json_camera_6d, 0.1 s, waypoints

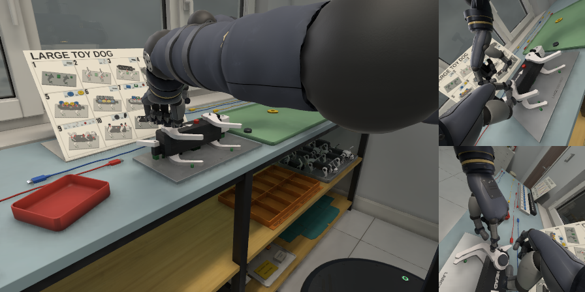R -125 -92 685, -1 93 36, -85 19 -50, 21, tips 17 22 106, 17 71 107, 6 44 74, -10 40 66, -21 39 60. L -105 -21 603, -6 87 49, 29 48 -83, 0, tips 33 -78 94, 29 -110 121, 6 -40 64, -10 -38 59, -22 -37 55. Base. Camera 1024, 2 -93 -37
{"right": {"position": [-0.125, -0.092, 0.685], "rotation": [0.530, 0.313, -0.788, -0.848, 0.187, -0.496], "gripper": 0.021, "thumb": [0.017, 0.022, 0.106], "index": [0.017, 0.071, 0.107], "middle": [0.006, 0.044, 0.074], "ring": [-0.010, 0.040, 0.066], "little": [-0.021, 0.039, 0.060]}, "left": {"position": [-0.105, -0.021, 0.603], "rotation": [0.955, -0.095, 0.281, 0.291, 0.481, -0.827], "gripper": 0.000, "thumb": [0.033, -0.078, 0.094], "index": [0.029, -0.110, 0.121], "middle": [0.006, -0.040, 0.064], "ring": [-0.010, -0.038, 0.059], "little": [-0.022, -0.037, 0.055]}, "base": [0.000, 0.000, 0.000]}

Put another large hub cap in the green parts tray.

{"right": {"position": [-0.127, -0.081, 0.688], "rotation": [0.528, 0.316, -0.788, -0.849, 0.181, -0.496], "gripper": 0.021, "thumb": [0.017, 0.022, 0.106], "index": [0.017, 0.072, 0.108], "middle": [0.006, 0.044, 0.074], "ring": [-0.010, 0.040, 0.066], "little": [-0.021, 0.039, 0.060]}, "left": {"position": [-0.105, -0.022, 0.602], "rotation": [0.954, -0.108, 0.280, 0.297, 0.477, -0.827], "gripper": 0.000, "thumb": [0.033, -0.079, 0.095], "index": [0.029, -0.109, 0.122], "middle": [0.006, -0.040, 0.065], "ring": [-0.010, -0.038, 0.059], "little": [-0.022, -0.037, 0.055]}, "base": [0.000, 0.000, 0.000]}
